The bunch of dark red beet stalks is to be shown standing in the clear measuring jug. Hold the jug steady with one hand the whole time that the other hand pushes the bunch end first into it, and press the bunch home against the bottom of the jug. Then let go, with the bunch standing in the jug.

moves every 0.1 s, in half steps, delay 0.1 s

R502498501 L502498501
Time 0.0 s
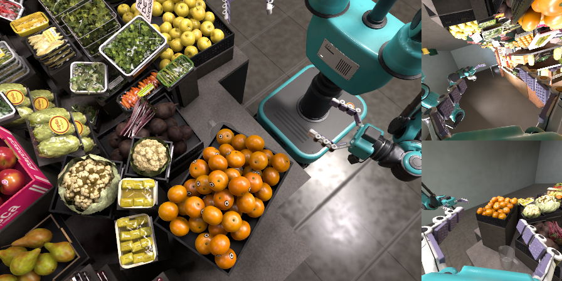C569 R521665411496507400406532506116e577583473 L571682336422507562438493422116e641601348

R502502501 L502502501
R502514501e497518500 L502514501e498518499
R502530501e498534499 L502530501e498536499
R502548501e496552499 L502548501e498554499
R502562501e487562500 L502562501e498564493
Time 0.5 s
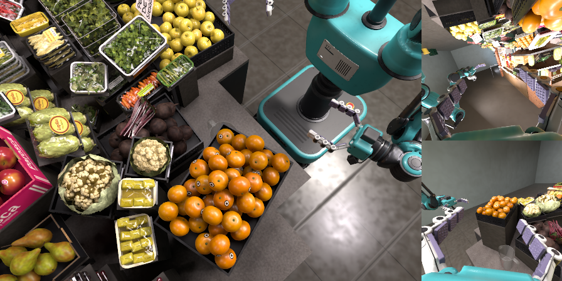C569 R521669411496507400406532506116e576587473 L571687336422507562438493422116e640605347

R502564501e483562500 L502564501e496566492
R500558503e486558499 L502558501e496560492
R500550503e496554499 L502550501e498554499
R503550502e498554499 L502550501e498554499
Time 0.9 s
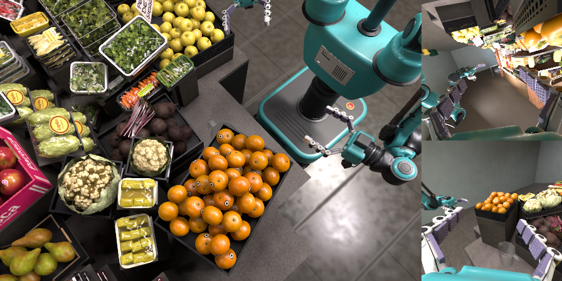C569 R521679411496507400406532506116e574597473 L571696336422507562438493422116e640615346

R503548502e501554498 L502548501e499554502
R502550501e503554500 L502548501e499554502
R502542501e513550500 L502542501e502548507
R502528501e516538499 L502528501e501536508
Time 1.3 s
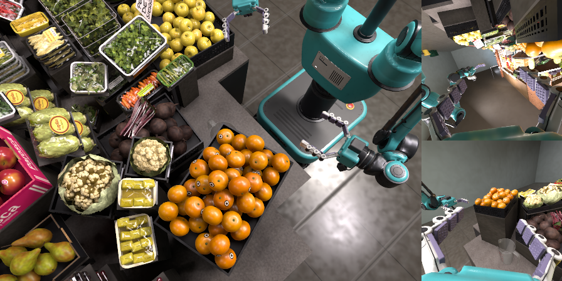C569 R521688411496507400406532506116e575606473 L571706336422507562438493422116e640624347

hold
hold
hold
hold
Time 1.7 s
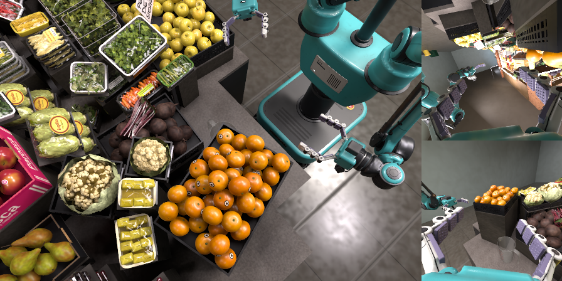C569 R521690411496507400406532506116e577608473 L571707336422507562438493422116e641626348

R485504496503502502500 L492508511490502500477
R466510492508504503500 L482518521477504498460
R435520484512506507500 L464534538458508496460
R410528478517508508500 L449546552442512494460
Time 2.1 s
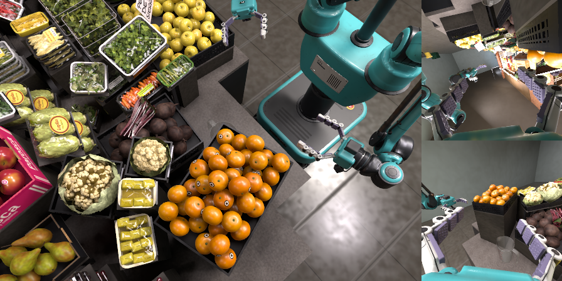C569 R517692410494510401405531509116e576609473 L568710339423514562436485425078e639625350

R388534469522512511500 L436558562429516492469
R376538465524514511500 L430564567420518490462
R370540463526514512500 L429568572416518489500
R367540464528516513500 L428568573413518490500
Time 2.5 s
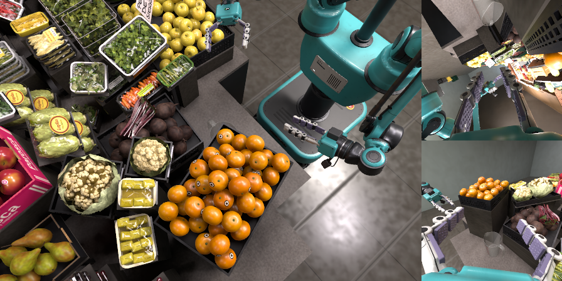C569 R500697405489521403404525517116e569611470 L558719348429539559429463440025e634619362

R366540462528516513500 L426570572412516492500
R366540462528516513500 L426570572412516492500
R366540462528516513500 L426568569412516492500
R366540462528516513500 L426566569412518492500
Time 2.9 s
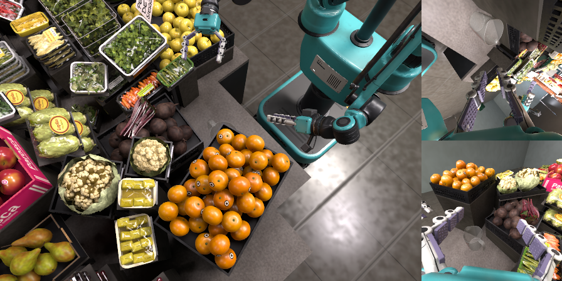C569 R478704399480534408405515527116e561616466 L546732360437567539422444471025e630614376

R365540464528516513500 L426564569412518492500
R367538464528516513500 L426564569412518492500
R373536466526516512500 L424564568412518492500
R383534466524514511500 L423562570413518493500
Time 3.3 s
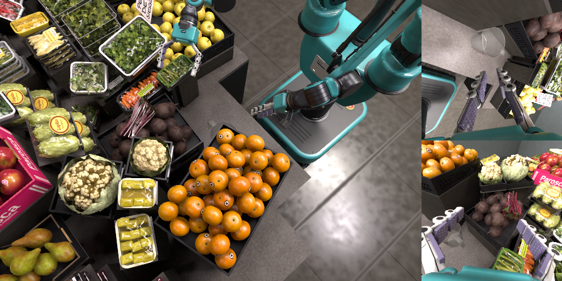C569 R453712393469547418407502536116e553622462 L532745372444583503418445513025e620615389

R405528474520512510500 L422562571413518493500
R428520479516510509500 L422560571413518493500
R458510489 L423560570413518493500
L424558568413518493500
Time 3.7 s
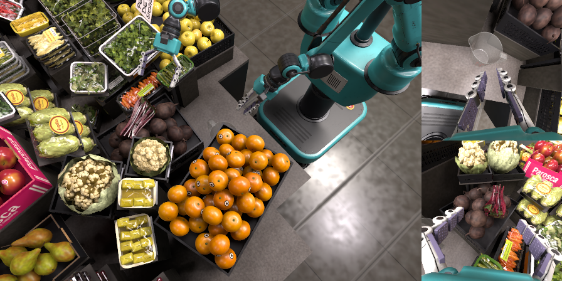C569 R439717389462554424409494541116e547627458 L519756384446578468419463546025e602627404

R497496498502502501500 L428556566417518491500
L433552563423516493500
L446542552438512493500
L459532539452510497500
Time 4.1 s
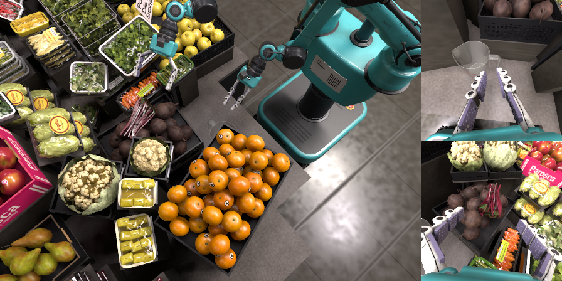C569 R438717389462554425409494542116e547628458 L509764394445562444423488563025e588647421

L478516523472506497500
L490506510
L499500502496500499500
hold
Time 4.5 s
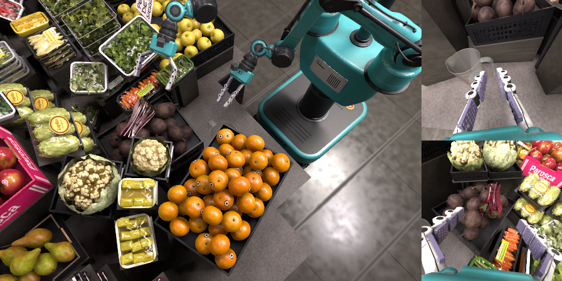C569 R438717389462554425409494542116e547627457 L504768398444553437425500566025e585654425

hold
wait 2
L503496500
R504494501 L503494500
R504492501
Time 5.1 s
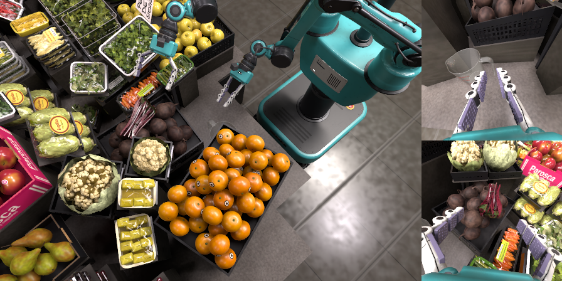C569 R438717389462554425409494542116e547627458 L504768398444553436425500566025e585654425

L503494500
hold
hold
R497508490500500500486 L494510491
R494520481502500501500 L484526481
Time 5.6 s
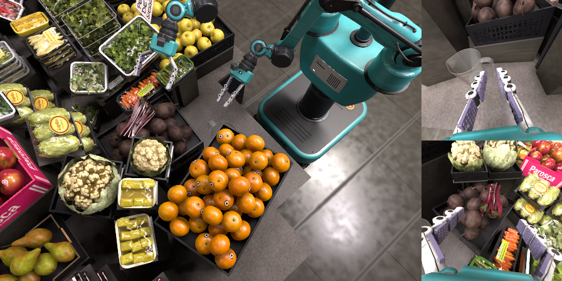C569 R438717389462554425409494542116e547627458 L504768397444553436425500566025e585654425

R488538466502502501500 L471550466
R482550457503502502500 L460564453
R482552454 L455566447
R481546456 L453560445
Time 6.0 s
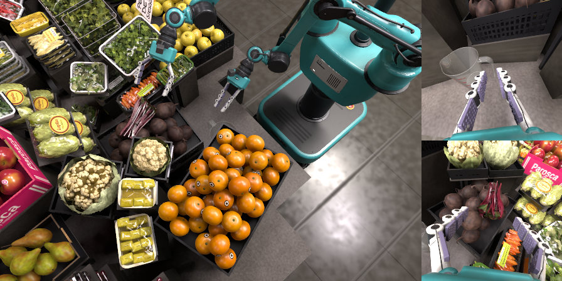C569 R436723383461555426410493542102e542633454 L499776392444553436425500566025e580664421

R483538462 L457548448500502500500
R486530465 L462538454
R489524472 L472526464
R491516478 L481518476
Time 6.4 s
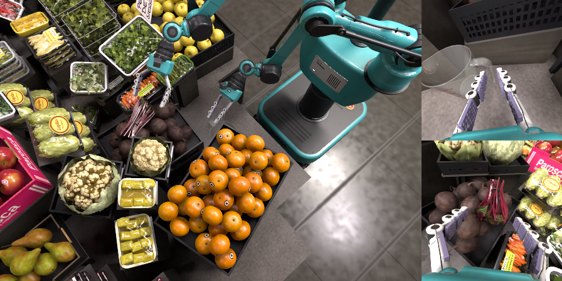C569 R432730377461555426410492542102e539639450 L492784384444553436425500566025e577673416

R494508488 L491508486
hold
hold
R503496500500500500475 L500496500500500500482
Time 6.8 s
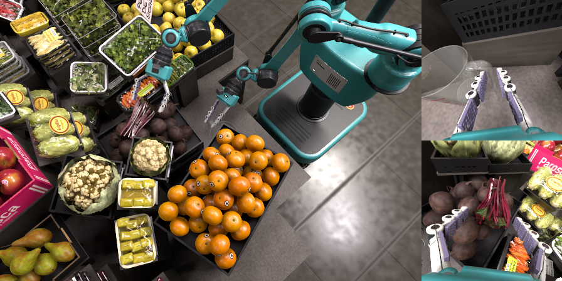C569 R431732375460555426410492543102e537641449 L490786381444553437425500567025e576674415

hold
hold
R503496500
L503498500
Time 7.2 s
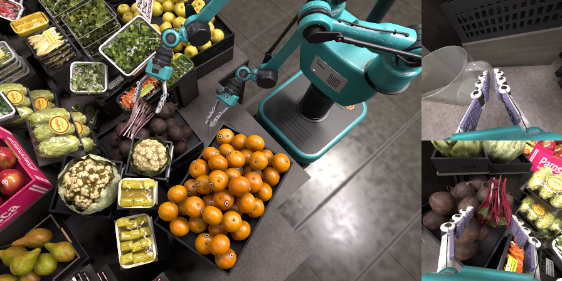C569 R431732375461555426410492542081e537641449 L490786381444553436425501567010e576674415

hold
R503496500502500501496
hold
hold
hold
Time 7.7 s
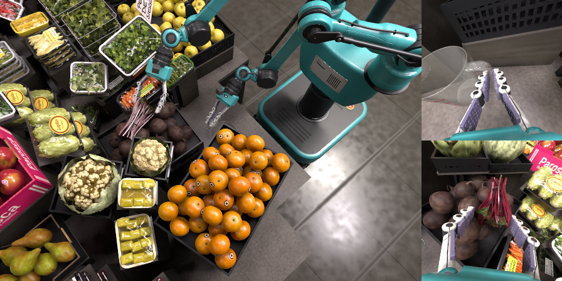C569 R431732375460555427410492542080e538641449 L490786381444553437426501567010e576674415

R501496498499500502514
hold
hold
hold
R501498498500502503500
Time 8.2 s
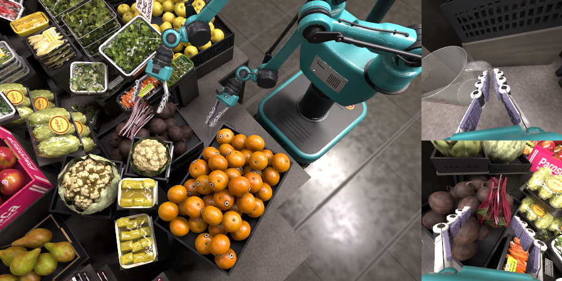C569 R431732375460554426410491543094e537641449 L490786381444553437426501567010e576674415

R496500495501502508500
R495502494502502511483
R496500495500502510500
R500498497
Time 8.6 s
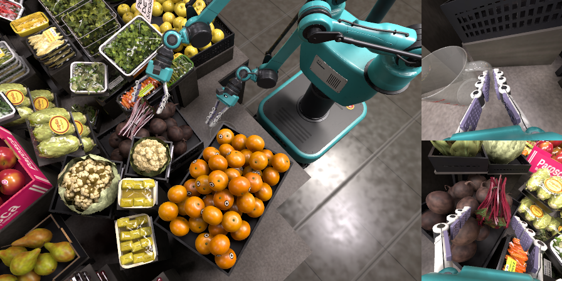C569 R430733374457553427411488543085e537641448 L490786381444553437426501567010e576674415

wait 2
R501496498500500500497
R501496498500500500497
hold
R503496500
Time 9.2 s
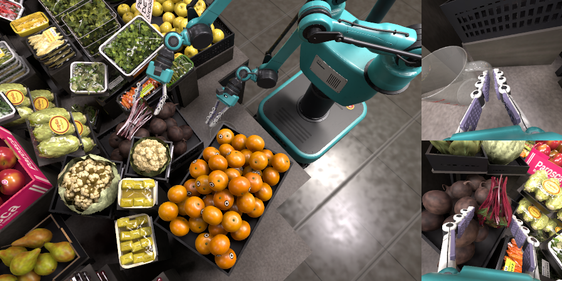C569 R430733374456552427411486544079e537641448 L490786381444553437426501567010e576674415

hold
R503496500502500501517
hold
hold
R503496500500500500500
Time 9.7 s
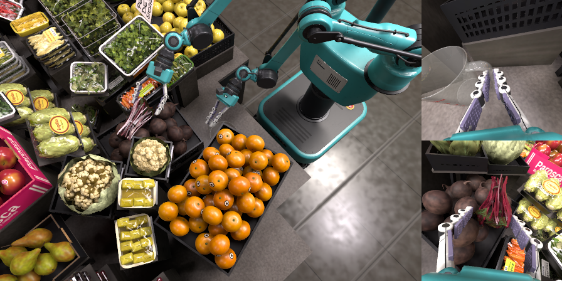C569 R430733374456553427411486544097e538641448 L490786381444553437426501567010e576674415

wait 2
R500494497506496502500
R496494495510492503500
R494492491515490506500
R494492491515490506500
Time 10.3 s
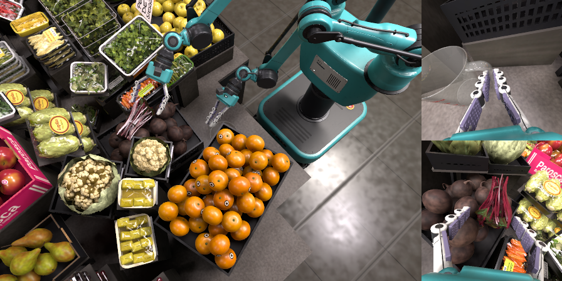C569 R430733373457555428410484541096e538641448 L490786381444553437426501567010e576674415

hold
R500494497506496502500
hold
R502494501502500501481
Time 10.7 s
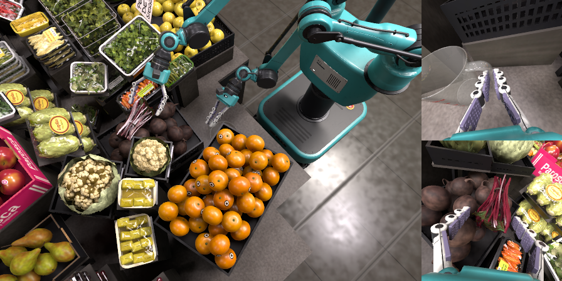C569 R429733372459558430409479536096e538641447 L490786381444553436426501567010e576674415

hold
R503494500500500500500
hold
hold
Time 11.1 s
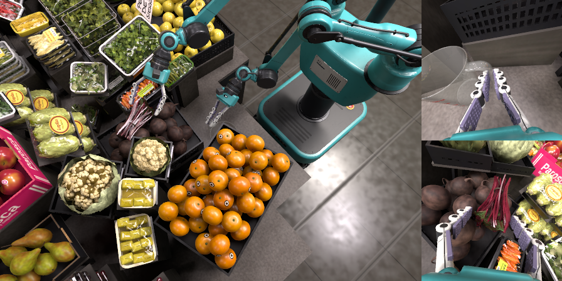C569 R429732373459558430409479536080e538641447 L490786381444553437426501567010e576674415

hold
R503496500500500500496
hold
hold
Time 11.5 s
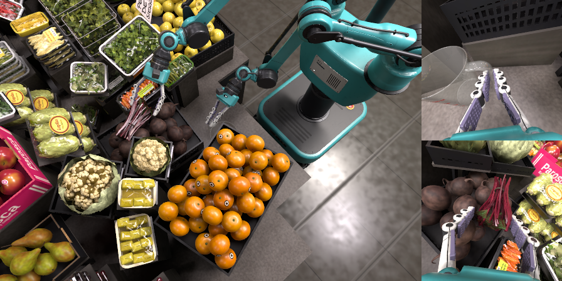C569 R429732373459558430409479536080e538641447 L490786381444553437426501567010e576674415

R503496500500500500490
hold
hold
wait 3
R504488505
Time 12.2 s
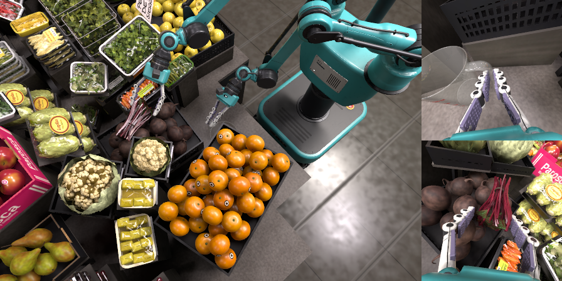C569 R429732373459558430409480537079e538641447 L490786381444553436426501567010e576674415

R509476512
R516460529
R525448544500498503500
R537442555504490508500
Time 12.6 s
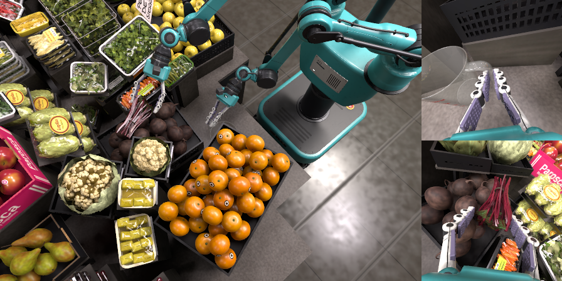C569 R431727377459558430409479536079e540637450 L490786381444553436426501567010e576674415

R550442557508480516500
R561450545517464528500
R568458533524452538500
R574468515531438548500
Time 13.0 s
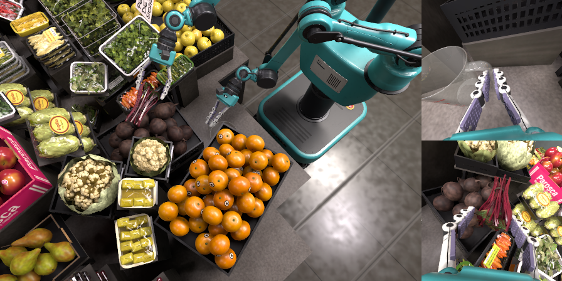C569 R439720384463559428408465519079e547628455 L490786381444553436426501567010e576674415

R578472503534428555500
R580476497536420559500
R580478493533416562500
R580478493531416563500
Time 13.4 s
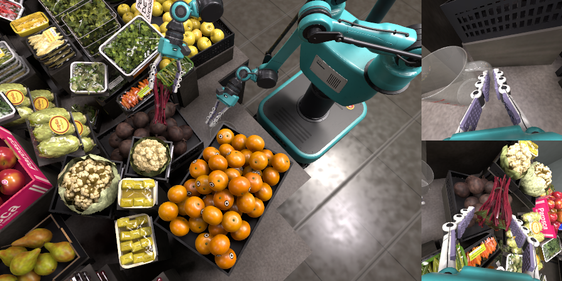C569 R452716384474564427426438472079e553622456 L490786381444553436426501567010e576674415

R580480493526414562500
R580480493523414562500
R580482490522412561500
R576488485519412562500
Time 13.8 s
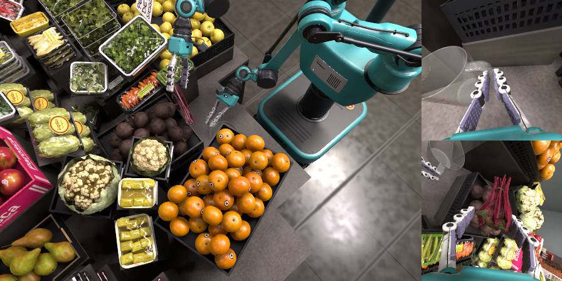C569 R465714383487568428474427437079e559619457 L490786381444553436426501567010e576674415

R576494479515412561500
R573502472510410560500
R572506467507408560500
R570510463506408559500
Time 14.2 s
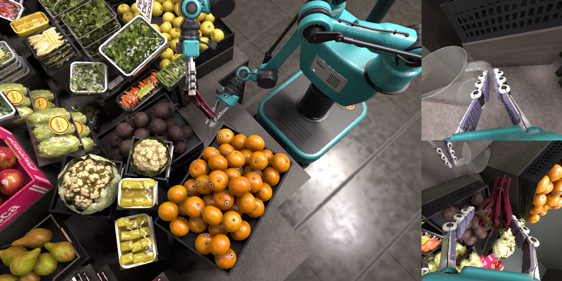C569 R477714379499571430534434433079e561617456 L490786381444553436426501567010e576674415

R570512460501408558500
R570514460500408557500
R570514460495406556500
R569514461494406555500
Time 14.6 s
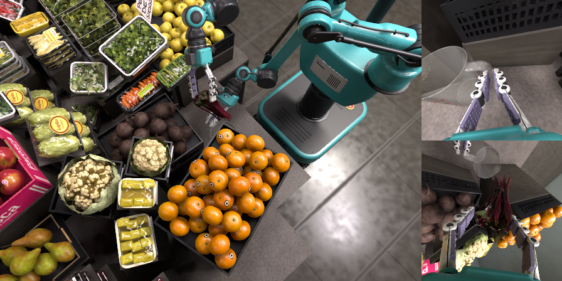C569 R489717371513574434585458469079e562618452 L490786381444553436426501567010e576674415

R569514461489406554500
R566518462489406552500
R563524465486408549500
R551534471485416544500
